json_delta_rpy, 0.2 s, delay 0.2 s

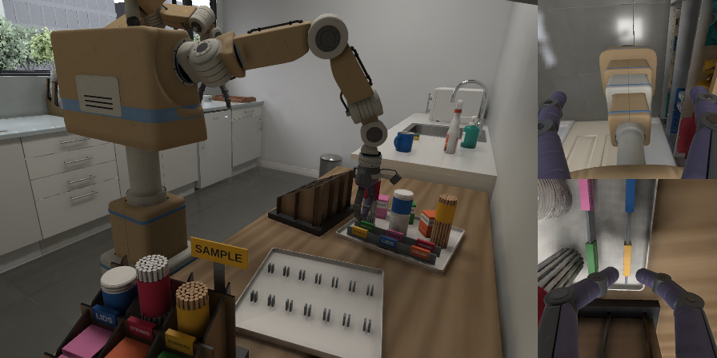R 213 -662 921, -1 0 -100, -99 14 1, 17, tips 0 -17 146, 0 17 146. L 347 -5 1175, 0 0 -100, 0 -100 0, 126, tips 0 75 146, 0 -74 147. Base. Camera -652 -870 1309, 81 49 -32, 52 -85 3

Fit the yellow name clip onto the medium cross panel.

{"right": {"position": {"x": 1.0, "y": -0.3, "z": -16.2}}}
